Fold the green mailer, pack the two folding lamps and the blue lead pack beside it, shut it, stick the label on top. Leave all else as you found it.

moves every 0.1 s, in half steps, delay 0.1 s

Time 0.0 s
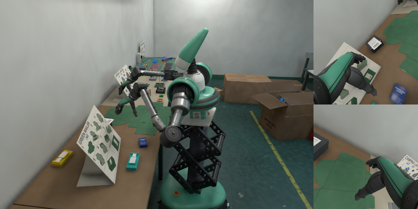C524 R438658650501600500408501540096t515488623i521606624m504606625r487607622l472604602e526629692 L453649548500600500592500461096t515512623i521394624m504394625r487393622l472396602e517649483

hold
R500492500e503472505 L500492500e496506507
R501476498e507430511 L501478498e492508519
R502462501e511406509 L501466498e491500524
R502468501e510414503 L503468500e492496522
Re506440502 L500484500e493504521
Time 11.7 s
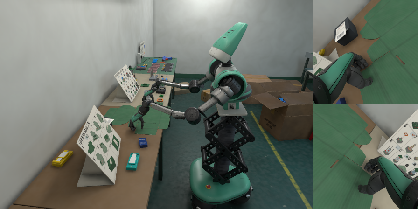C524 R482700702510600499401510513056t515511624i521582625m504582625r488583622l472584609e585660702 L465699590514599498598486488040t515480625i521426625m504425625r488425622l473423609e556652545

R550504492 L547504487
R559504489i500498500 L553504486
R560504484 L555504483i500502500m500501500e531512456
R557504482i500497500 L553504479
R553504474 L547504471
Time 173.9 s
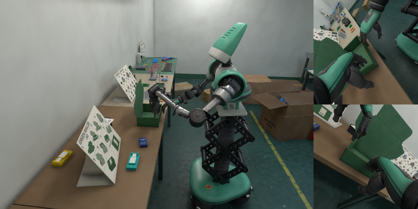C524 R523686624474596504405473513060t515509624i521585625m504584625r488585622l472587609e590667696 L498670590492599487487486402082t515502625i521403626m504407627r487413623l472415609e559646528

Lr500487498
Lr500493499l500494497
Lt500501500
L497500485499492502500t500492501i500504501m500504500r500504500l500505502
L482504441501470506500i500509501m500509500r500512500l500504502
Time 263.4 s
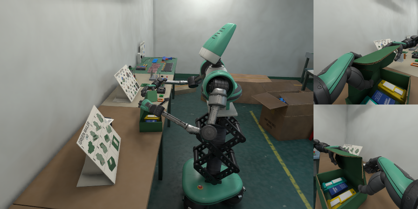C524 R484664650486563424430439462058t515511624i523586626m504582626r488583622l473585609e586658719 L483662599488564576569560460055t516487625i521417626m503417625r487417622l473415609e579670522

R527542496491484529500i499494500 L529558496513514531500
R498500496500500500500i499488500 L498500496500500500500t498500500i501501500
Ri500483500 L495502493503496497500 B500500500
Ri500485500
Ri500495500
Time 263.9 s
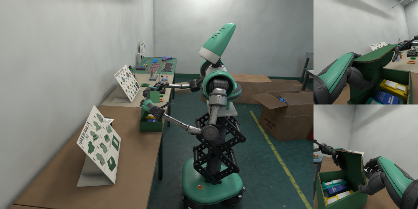C524 R486665650483558421437432463055t515511624i521581625m504582626r488583622l473585609e587661717 L484662598488566574562564454058t515490625i521417626m503417625r487417622l473415609e578669521

hold
hold
Ri500501500
Lt501498499
R505498504i500502500 L503502497t501500500i500504500m501505500r500504500l500505500
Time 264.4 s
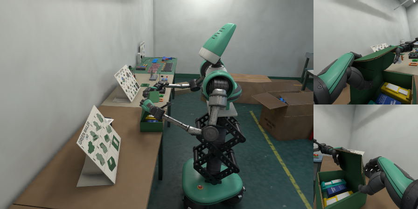C524 R486665650484559421437432463054t515512624i521580625m504582626r488583622l473585609e587661717 L484661598486562577561567457057t514490625i521418626m503417625r487417622l473415609e579671523

R511494515 L506496489i500510500m501510500r500510500l500510500
R519490524 L507492482503498500500t501500500i500512500m500512500r500512500l500512500
R522488526500502497500i500501500 L505492481504494495500t501491500i499501500m500499500r500503500l500502500
R523486522497502495500 L504492483505490491500t501478497i499506498m500498499
R526482516492504491500 L503494487507484485500t502468494i499512497m500500498
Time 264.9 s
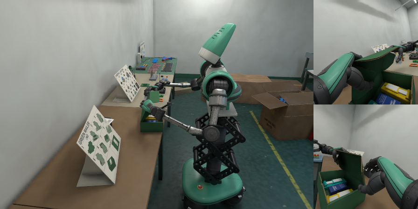C524 R490663655484559421435433463055t515512624i521582625m504582626r488583622l473585609e592660720 L484660595485561578564566460050t515488625i521422626m504425626r487426622l473425609e581670521

R524482512492504491500 L502494491508480481500t501473494i500517496m500504498
R515490507 L501494493507480479500t501480495i500523495m500510499r500501500l500501500
L502496491507480479500t500489497i500521495m500510499r500507500l500507500
R501500498 L499496492507480479500m500509499r500511500l500511500
L499496492507482482500t499499500i500507499m500504500r500511500l500510500
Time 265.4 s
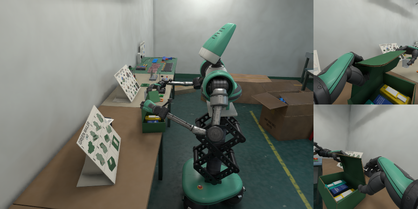C524 R493661657485556419432435468055t515512624i521582625m504582626r488583622l473585609e596659723 L484659593482559579580555476010t516461620i521437623m504435623r487429622l472427609e586668517

L499498494503490490500t498503502i500504500m500501501r500507500l500507500
R495496503497502495500 Lt498505502i500502500r500505500l500505500
R480492515490508484500 Lt498506502i500502500
R467488522484512476500e486486507 L499498502498500499500t499505501i500501500m500499501r500503500l500503500
R463486526482514475500 L492496501496498492500t499503501
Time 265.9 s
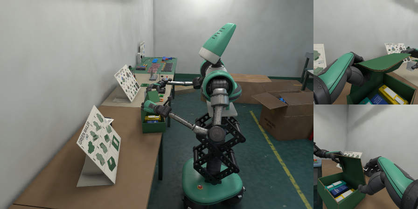C524 R491660659486553417426438473055t515512624i521582625m504582626r488583622l473585609e594657723 L484658592481559579585551483017t514468623i521436625m504437624r487439622l472437609e586667516

R461484525482514475500 L486494501496498486500t500502501l500501500
R460486517480514473500 L484492500496498483500i500501500
R458490504480514473500 L483492502496498483500
R458494488482514475500 L483492502496498483500t501500500
R457496480482514475500 L482492500496498483500
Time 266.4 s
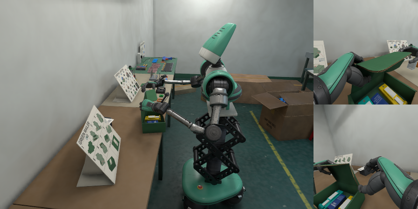C524 R480656662486541410411455493055t515512624i521582625m504582626r488583622l473585609e588655723 L481657592487563576591539483022t514472624i521436625m504436625r487441622l472439609e578665515

R455496476482514475500 L482492500496498483500i501500500
R461498481485512477500 L484494500496498486500
R478498489492508488500 L492496501
Lt501499500m500499500
hold
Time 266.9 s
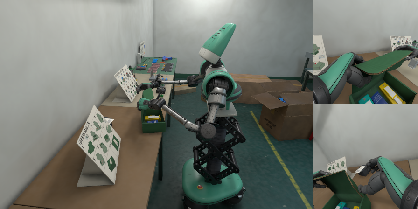C524 R471655658484533407405470506055t515512624i521582625m504582626r488583622l473585609e583653722 L477656592494567574594528483023t514473624i522435625m504436625r487441622l472439609e572663515

Li499500500
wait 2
L502498501i500501500
hold
L503498500
hold
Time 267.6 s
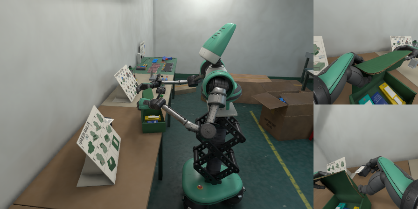C524 R472655658484533407405470506055t515512624i521582625m504582626r488583622l473585609e583653722 L478655592493567574594528483024t514474625i521435625m504435625r487441622l472439609e573663515

L500498500
R501500498
R493502486494502492500
R483506468487506481500
R485508459488504480500
R498506459493496486500e480490496
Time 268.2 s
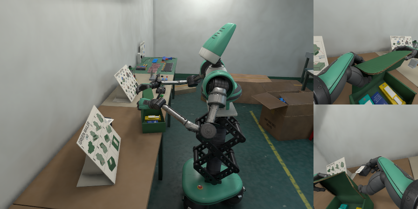C524 R469656653484529406403478510055t515512624i521582625m504582626r488583622l473585609e580652721 L478655592493567574594528483024t514474625i521435625m504435625r487441622l472439609e573663515

R509502464499484494500
R516500464504476498500
R515500463507470501500t501499500
R512498463512466502500
R508498465513462503500
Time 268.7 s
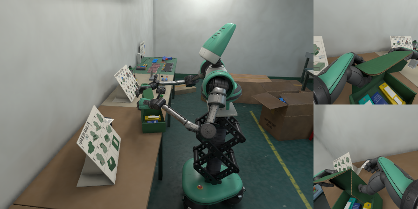C524 R472657644503531405402482491054t514513624i521582625m504582626r488583622l473585609e573651717 L478655592493567574594528483024t514474625i521435625m504435625r487441622l472439609e573663515

R508498465513462503500t501497501
R508498468513464503500
R509498471515464504500t501498500
R507498472515464507500t502499500
R507498469515464507500
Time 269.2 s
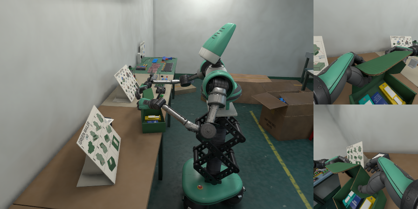C524 R475657636533542415411482457057t514510625i521582625m504582626r488583622l473585609e560646708 L478655592493567574594528483024t514474625i521435625m504435625r487441622l472439609e573663515

R504496467515466507500
R498496467514472509500
R498498477511482506500t502501500
R500498490t502502500
Rt500502500i500499500m500499500r500497500l500497500
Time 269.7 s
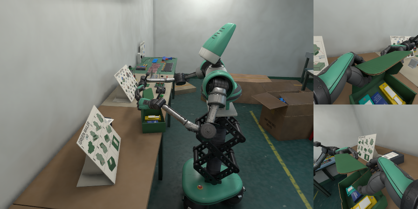C524 R476657630549553431426484435059t515508625i521582625m504582626r488583622l473585609e550640698 L477655592493567574594528483024t515474625i521435625m504435625r487441622l472439609e573663515

Rt500507500i500496500m500498500r500494500l500494500
Rt500508500
R500500500496510499500i500496500m500498500r500496500l500496500e513508519
R500502503490522497500t501507500i500495500m500497500r500497500l500497500
R503502505485530496500t501506499i500494499m500497499r500497500l500497500
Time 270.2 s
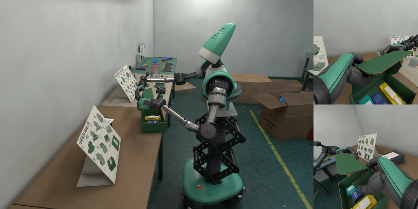C524 R476657630546551427423483439052t515512625i521580625m504580626r488576622l473578609e553642702 L477655592493567574594528483024t515474625i521435625m504435625r487441622l472439609e573663515

R503502505484532497500t501506499i500494499m500497499r500497500l500497500
R505502504485532496500t500506499i500495499m500497499r500497500l500497500
R505502504485532496500t500506500i500496500m500497500r500497500l500497500
R503500513490526497500t501506500i500496500r500497500 L494500511500504500500
R501500521496518499500m500498500r500497500l500498500 L487500523500510500500
